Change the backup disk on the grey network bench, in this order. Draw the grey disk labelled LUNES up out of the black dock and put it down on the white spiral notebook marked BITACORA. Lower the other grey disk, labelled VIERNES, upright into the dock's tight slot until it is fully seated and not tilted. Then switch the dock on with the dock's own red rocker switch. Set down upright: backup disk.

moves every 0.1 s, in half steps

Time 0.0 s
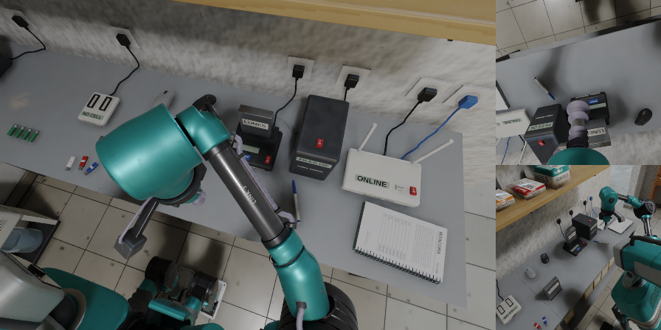C568 R474594274500600500404500529040e517582229

hold
R500502500
Re502496499
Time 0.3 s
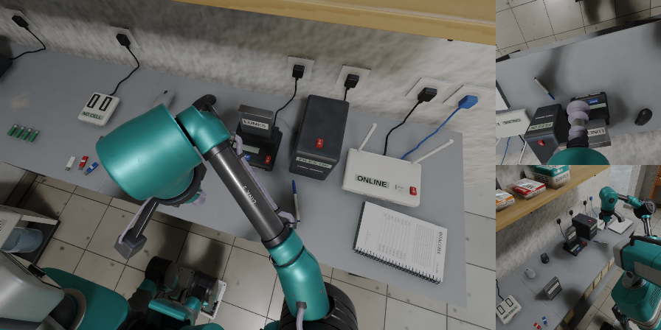C568 R474594274500600500404500529040e517582229

Re503490497
Re505486496
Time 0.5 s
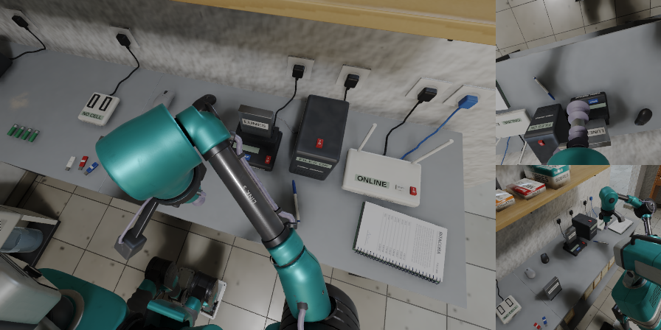C568 R474594273500600500404500529040e518581228

Re506484494
Re506480494
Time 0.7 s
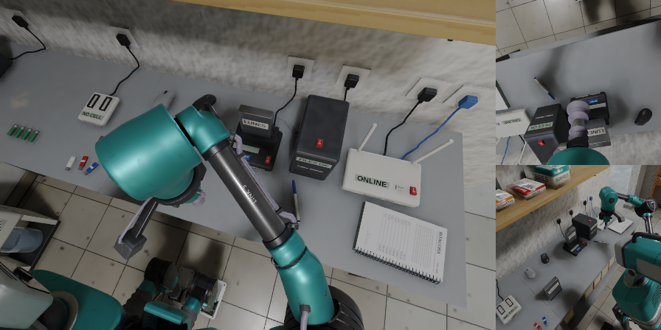C568 R474594274500600500404500529040e518579228

Re506480494
Re506478494
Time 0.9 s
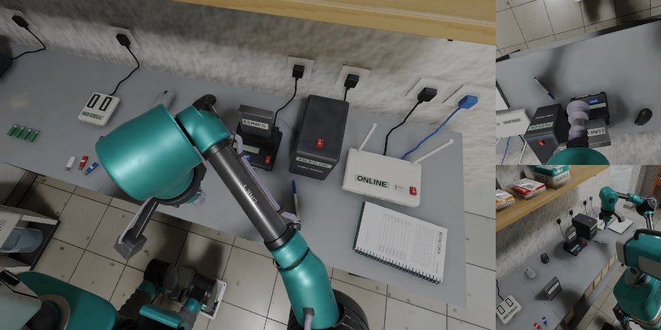C568 R474594273500600500404500529040e519577227

Re506476494
Re506476492
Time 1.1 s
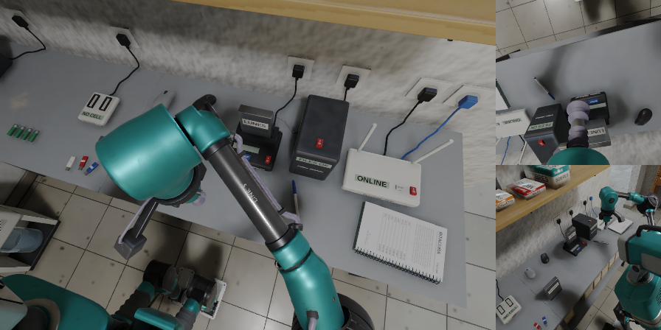C568 R474594273500600500404500529040e520574226

Re504480492
R500500500e503482495
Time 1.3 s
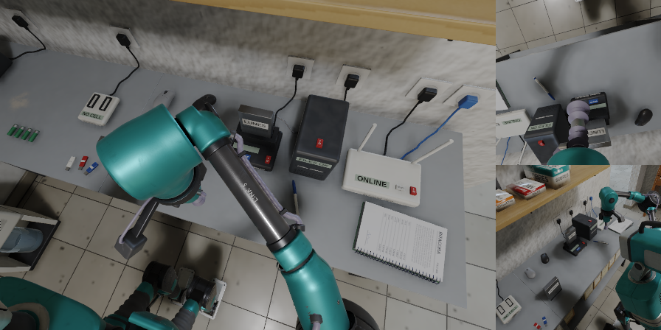C568 R474595274500600500404500529040e520572226

R500498500e503486497
R500498500e501492497
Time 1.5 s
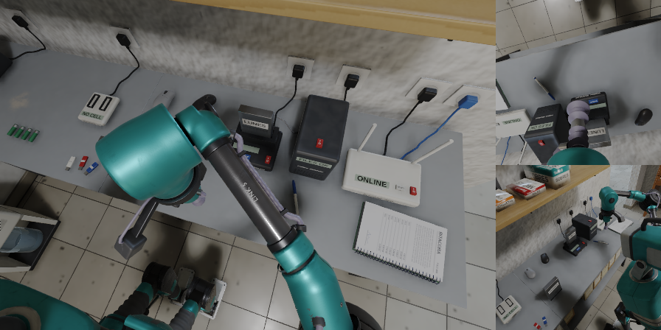C568 R474594274500600500404500529040e521570225

hold
hold
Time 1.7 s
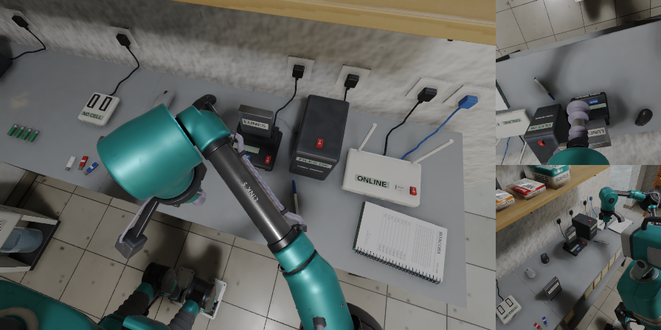C568 R474595274500600500404500529040e521570225

hold
hold
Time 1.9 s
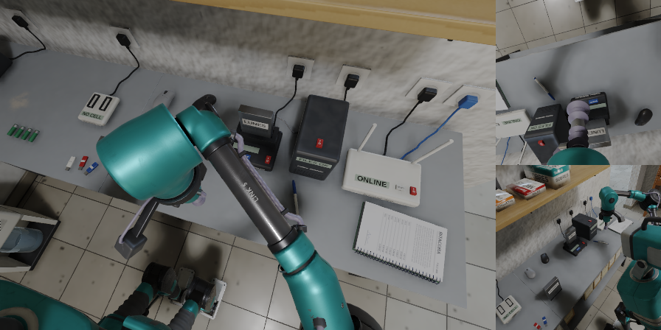C568 R474594274500600500404500529040e521570225

R501506508500506506500
R504516520502514512500
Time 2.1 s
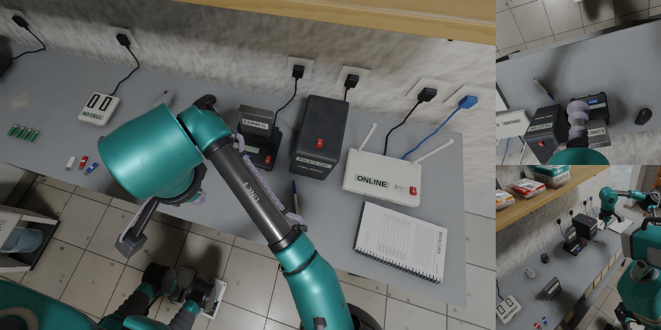C568 R474595274498600500405498531040e521570225

R506526532502522518500
R507534540503528527500
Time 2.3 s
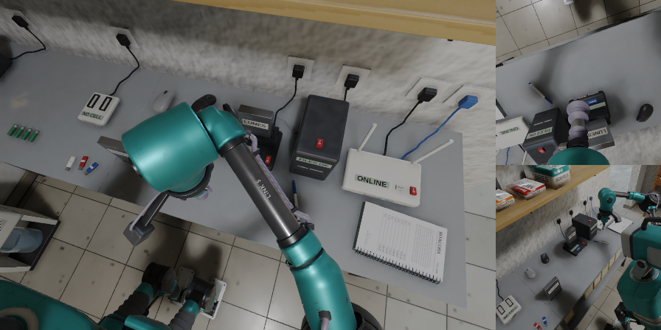C568 R475598278491600501408491539040e522573225

R507542546503534533500
R508544550502540537500
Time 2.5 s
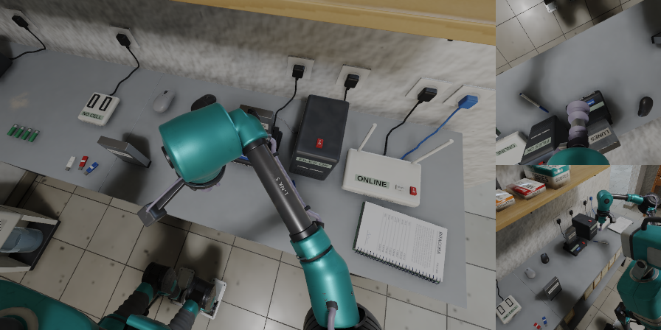C568 R476601281482598503413483547040e524577225

R508542550502542537500
R507540546502542537500e513536489
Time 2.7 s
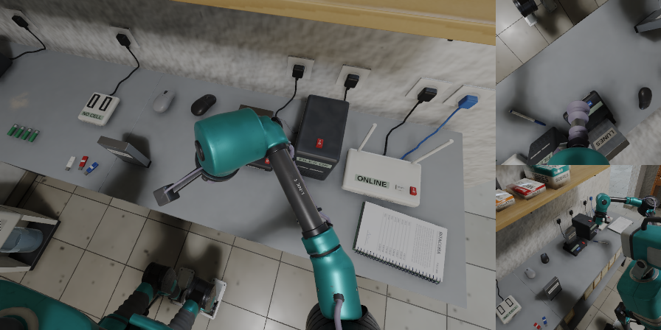C568 R477607288466594509429469563040e525582225

R504536543502542537500e512530485
R503534539502542537500
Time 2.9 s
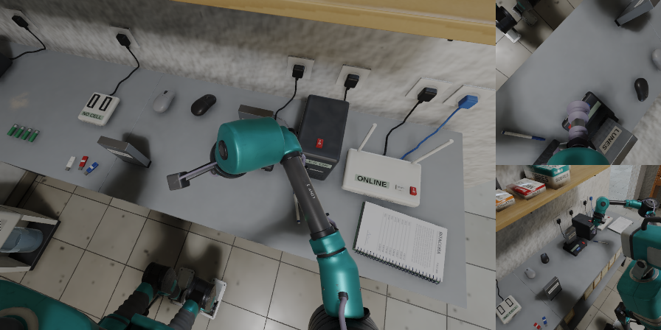C568 R477611293455588515445459573040e526585224

R502532537502542537500
R501530534500542538500
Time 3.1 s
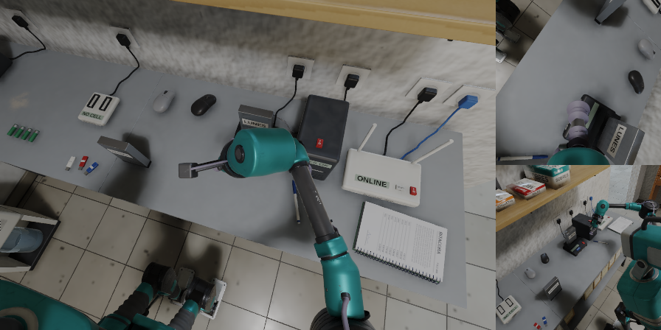C568 R478615298446581524464452580040e528589222

R499526530500542538500
R499524528502544537500
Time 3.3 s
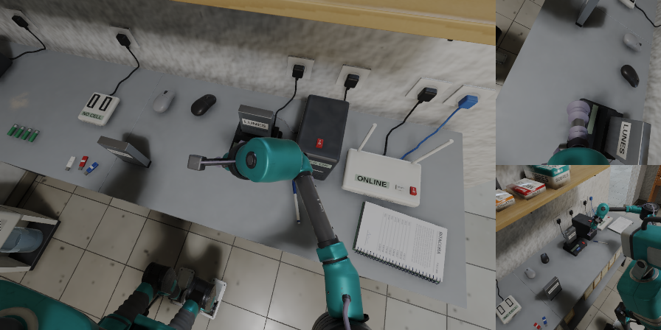C568 R478618301439572533485449585040e529593220

R499522523501544535500
R499520522501542535500
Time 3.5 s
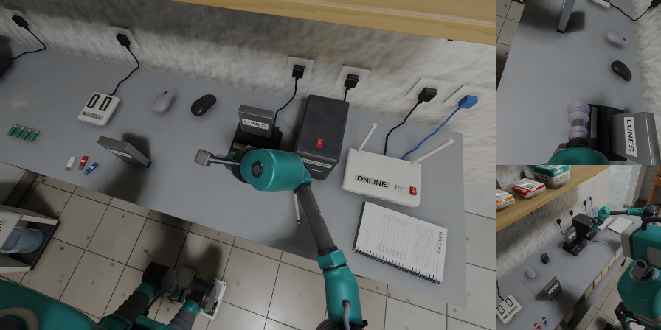C568 R477621304437564544507448585040e529596217

R499518522501542535500
R498518520501544535500
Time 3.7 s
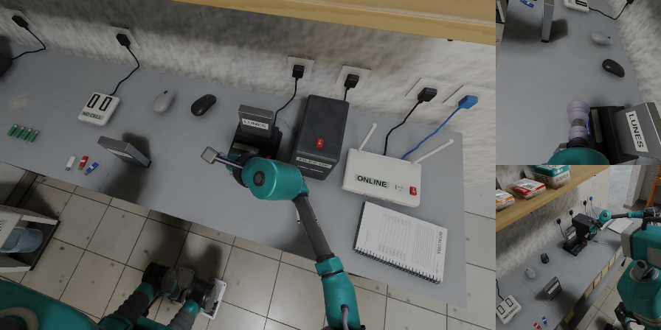C568 R477623306436555554528451582040e530599215

R497516516501544535500
R499514515503544535500
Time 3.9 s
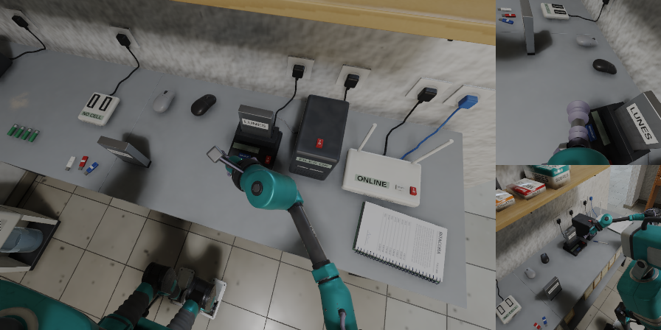C568 R477625308440546565548456576040e530602213

R501512515504544537500
R500512513506544536500
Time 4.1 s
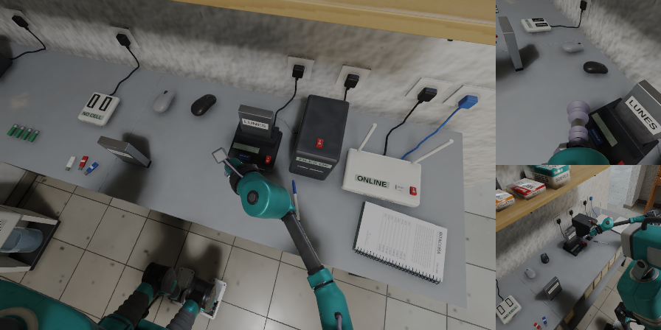C568 R477626310446537575566463566040e530604211

R503514514506544536500
R504514513506544536500
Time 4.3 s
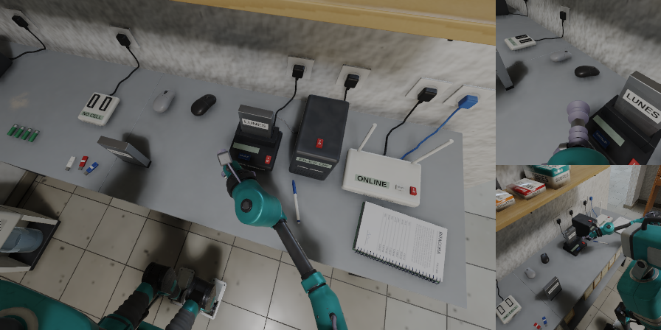C568 R477627311452530582577469556040e530607211

R505516515506544536500
R508516516508542537500
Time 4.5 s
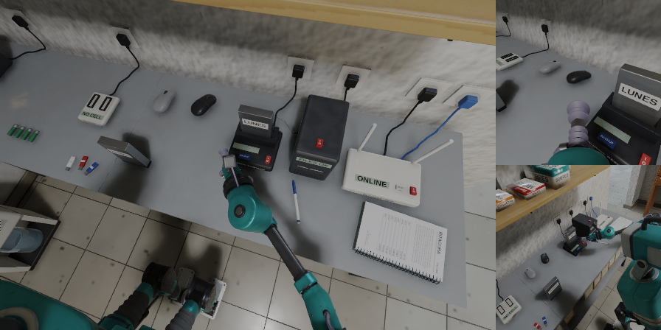C568 R478630313466521592591483538040e530610211

R512518517509540539500
R515520518509540539500
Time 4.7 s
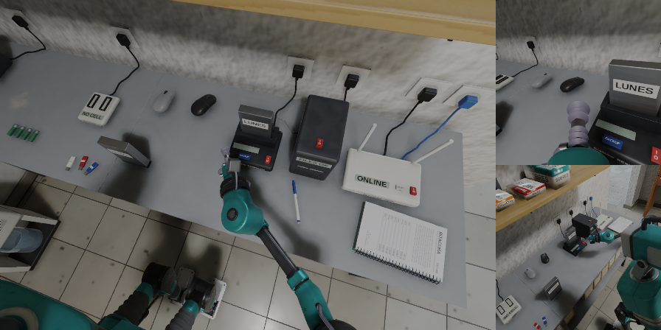C568 R479632315478514597597497523040e529615213

R516522522511538539500
R518524523511536540500
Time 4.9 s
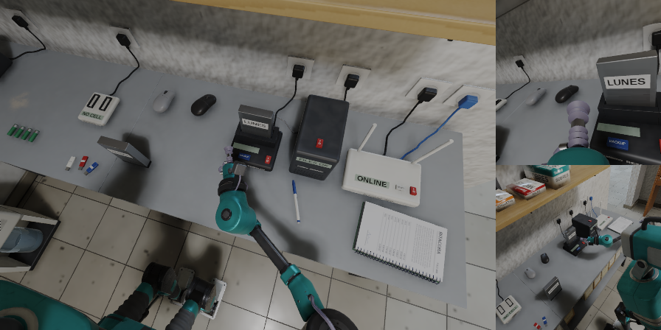C568 R481634317491508599599511508040e527620216

R522528527510534543500
R525530530511532545500
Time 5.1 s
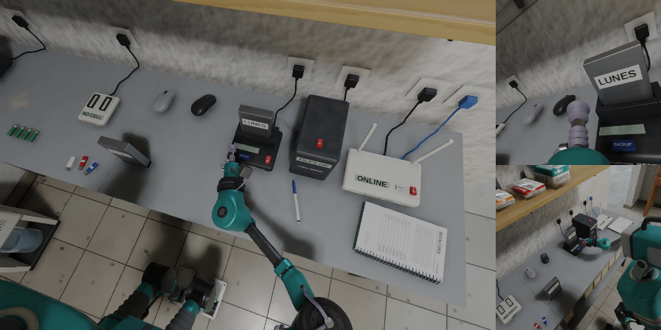C568 R483637320503503600596528496040e525625220

R527534531512530547500
R530536532512528547500
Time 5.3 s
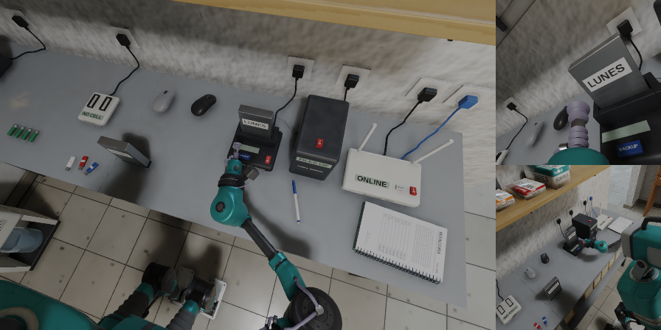C568 R486641324514500599588545487040e522630223

R530532532510524543500
R525528530508518535500
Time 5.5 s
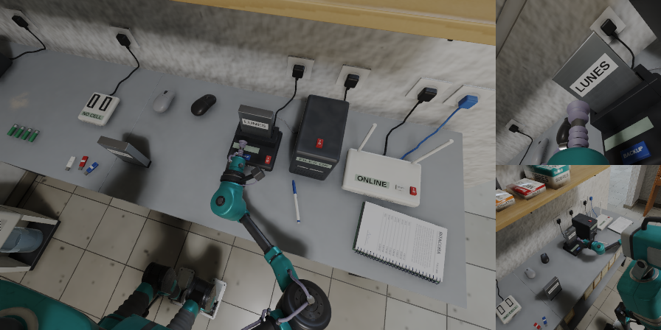C568 R490645327523499597578560482040e519634226

R518522521504512526500
R511514513503506516500
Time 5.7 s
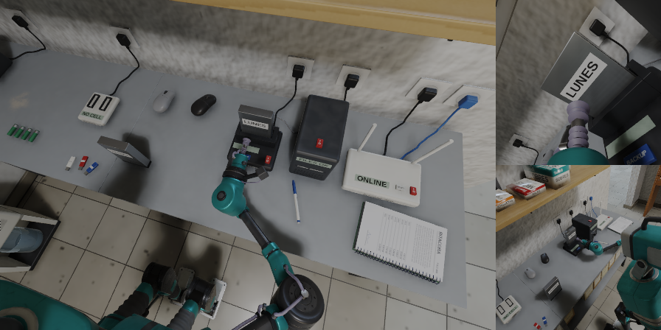C568 R492647330528500596570568479040e517637228

R506506504503502508500
R503502501
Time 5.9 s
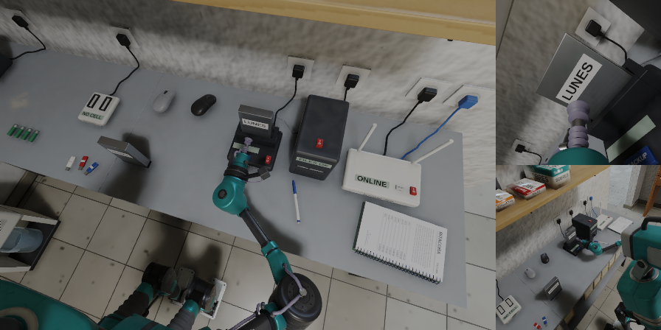C568 R493648330529500596568571480040e517638228

R500500500
hold
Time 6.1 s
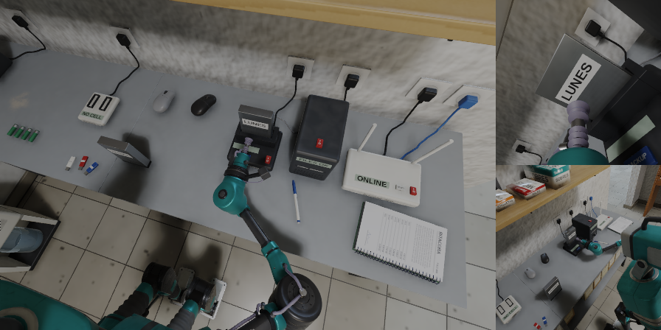C568 R493648331529500596568571480040e517638228

R501500502500500500460
R504502513
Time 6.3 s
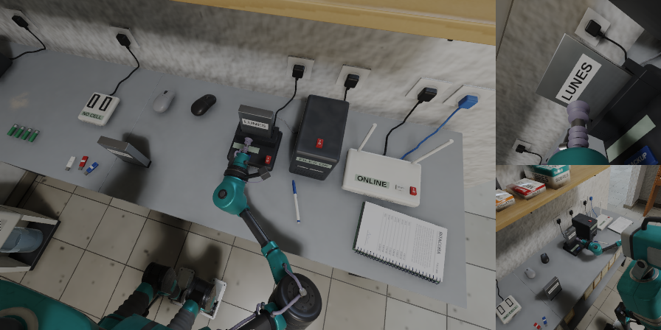C568 R493648331529500596568571480040e517638228

R509506527
R515510537
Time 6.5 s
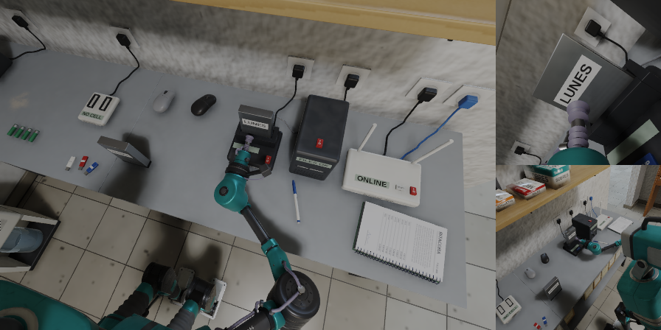C568 R494649334529500596568571480000e516638230

R518510542
R514508535
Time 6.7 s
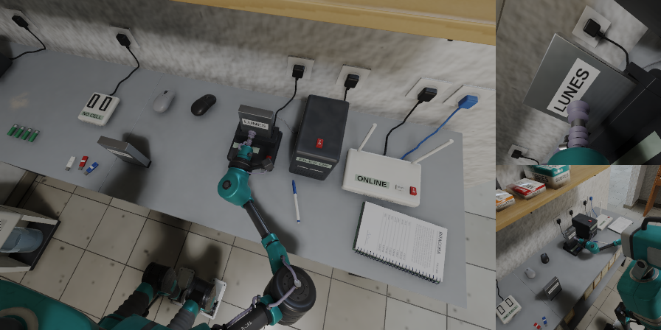C568 R496650338529500596568571480000e514639233

R509504527
R506502519
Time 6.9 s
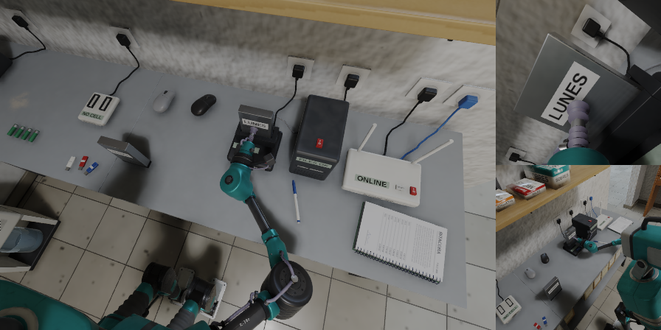C568 R497651341529500596568571480000e513639235

R505502515
R503500508
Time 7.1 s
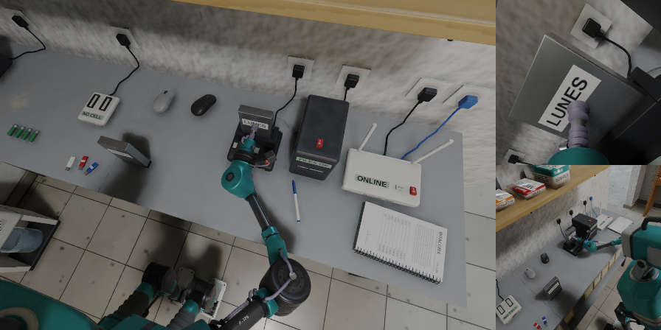C568 R497651343529500596568571480000e512639236

hold
hold
